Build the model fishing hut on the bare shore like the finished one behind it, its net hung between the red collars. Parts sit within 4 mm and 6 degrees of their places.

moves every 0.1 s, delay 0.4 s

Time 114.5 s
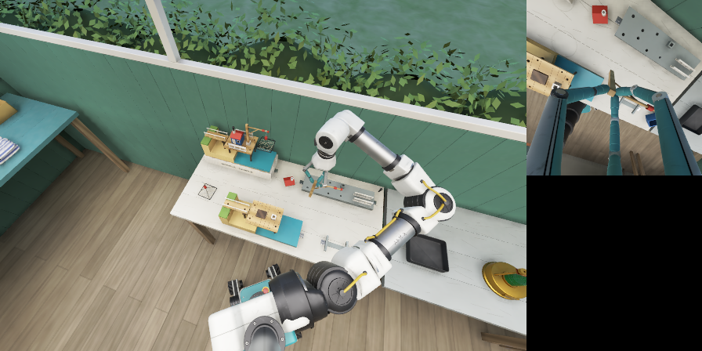C560 R548695349506600499595494468008t500484700i506505699m493505700e617646308

R436504462500500501500
R441508465
R456513474
R473516483
R487513491
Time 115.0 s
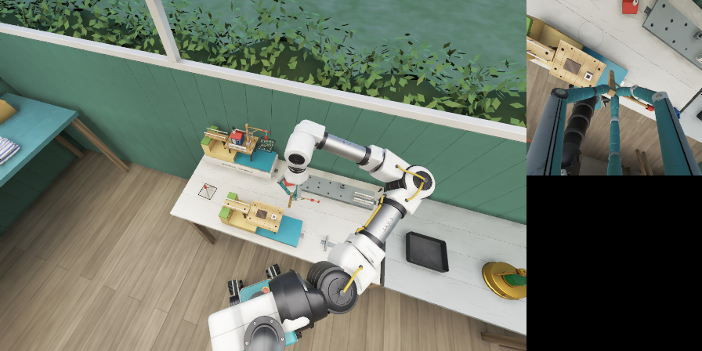C560 R522695335506600499595494468008t500484700i506505699m493505700e602640323

hold
hold
hold
hold
R499500499
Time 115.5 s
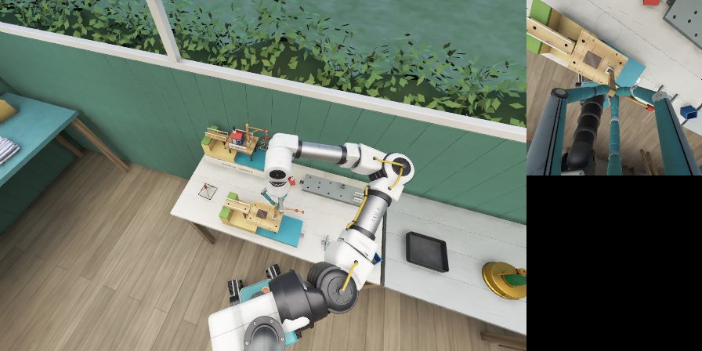C560 R511700329505600499595495468008t500484700i506505699m493505700e594639330

R499501499500502501500
R499502500500504502500
R499503499
R499503499
R498504499
R498506499
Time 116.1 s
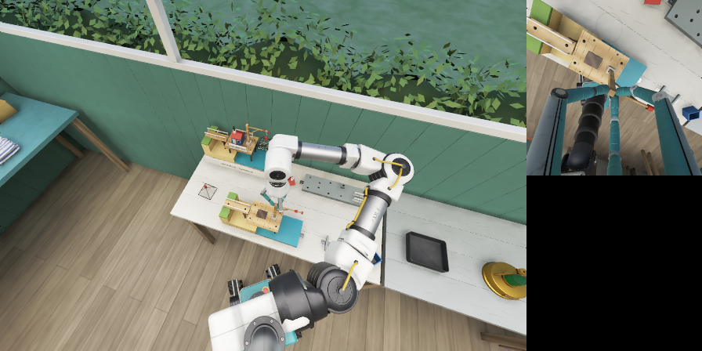C560 R510701329504600498594496466008t500484700i506505699m493505700e595640330

R499507498
R499507498e503501497
R499506498
R499506499
R499506499
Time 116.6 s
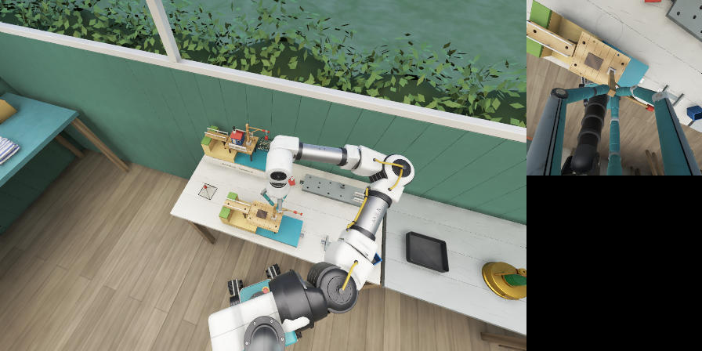C560 R510703329503600498594497465008t500484700i506505699m493505700e595641330

R500507499
R500505498
R499503498
hold
hold
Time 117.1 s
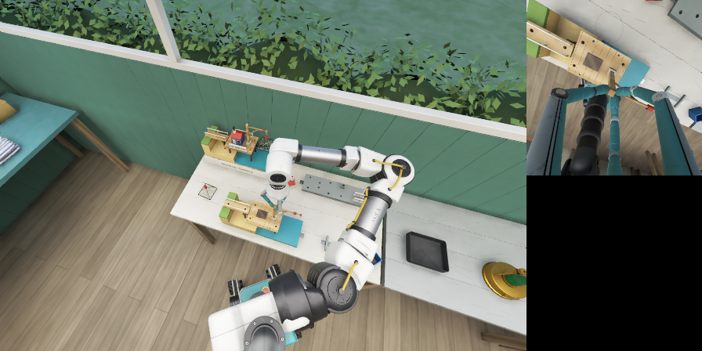C560 R510706329503600498593497465008t500484700i506505699m493505700e595641329

Rt500501500i501499500m500499500
Rt500501500i501500500m500499500
Rt500499500m499500500
Rt500499500i501500500m499501500
Rt500498500i502501500m498501500
Rt500498500i502501500m497502500
Rt500495500i508504500m492504500
Rt500497500i508504500
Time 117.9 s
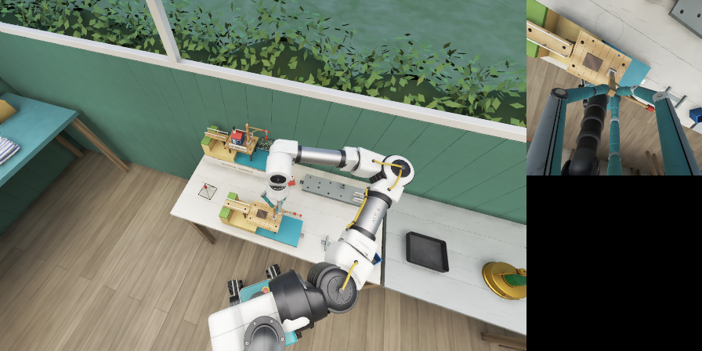C560 R510707329503600498594497465011t500483700i507506700m492506700e596642330

Rt500500499i506502500
Rt500503499i503500500
hold
Rt500501500
hold
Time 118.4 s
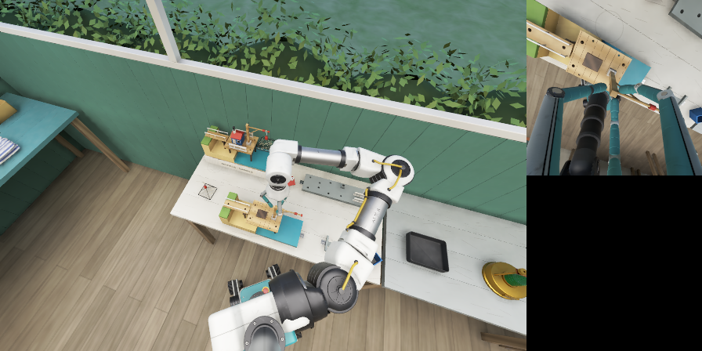C560 R510707329503600498594497465026t500478700i515510700m484510700e596642329

hold
R499491499t500499500i501501500m499500499
R501483499
R509476502500496500500
R521474504500492500500m499500500
R538480509500485500500
R552488512500480500500
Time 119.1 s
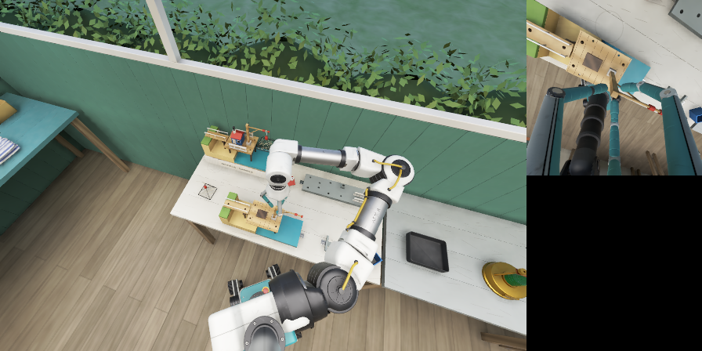C560 R510705329503600498594497465027t500480699i517510700m483510699e596641329

R561495515500477501500
R565500515500476501500
R566503515499475501500
R566504515500475500500
R565506516500475500500
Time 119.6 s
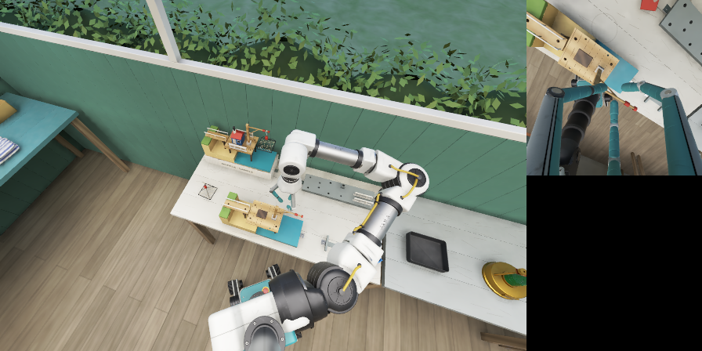C560 R525698333502600499599497484028t500480699i518510700m482510699e608643319

R565506516500475500500
R565507516500474500500
R566507515500474500500
R566507515501474500500
R566508515501475500500
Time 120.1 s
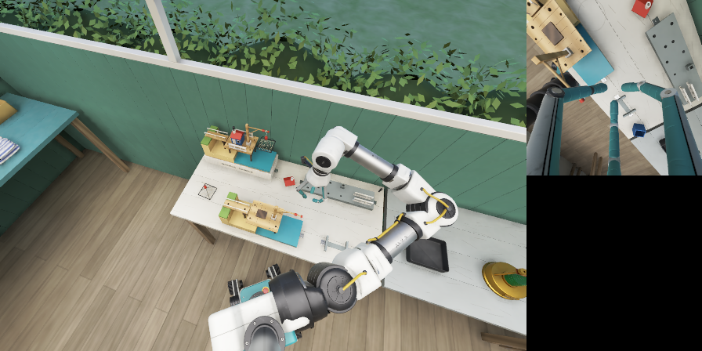C560 R551701340501600499599499517028t500480699i518510700m482510699e623651298

R566508516501475500500
R566509516501475500500
R566512516500474500500
R566515515501474500500
R566520515501474500500
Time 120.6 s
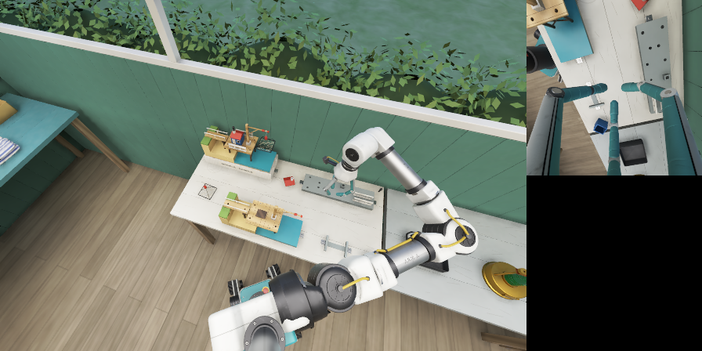C559 R577704347500600499587500550028t500480699i518510700m482510699e631655282

R565524515501475500500
R563530515501476500500
R560536514501477499500
R555544513501479499500
R550551511501481499500
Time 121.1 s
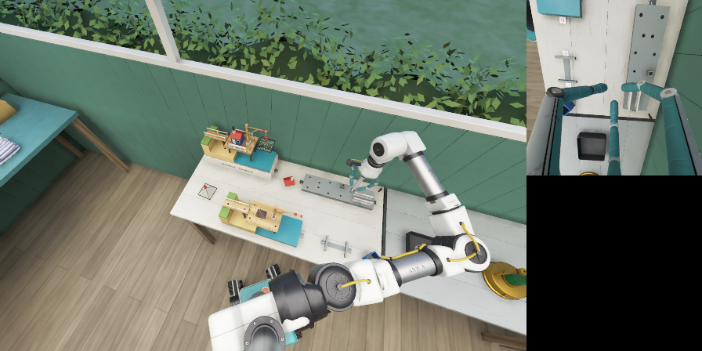C559 R603711354499600499565501576028t500480699i518510700m482510699e633656272

R542557509501484499500
R534562507501487500500
R525565505501490500500
R517564503501493499500
R510554501
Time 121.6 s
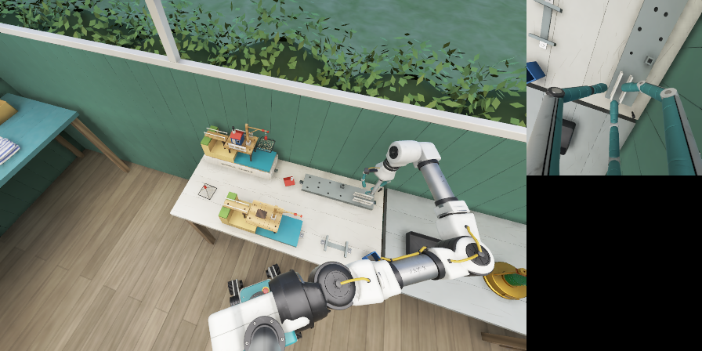C559 R625729359500600499541501591028t500480699i518510700m482510699e633655270

R504540499501498499500
R501523498
R500510498
hold
hold
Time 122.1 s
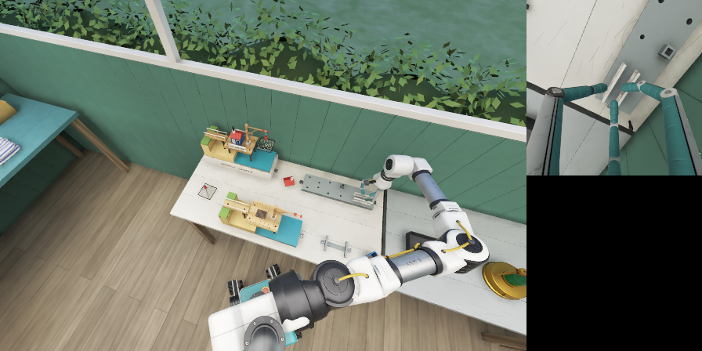C560 R632753361500600499532501595028t500480699i518510700m482510699e632656274

hold
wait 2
R498504499
R497510499
R497516499501501499500
R498517499
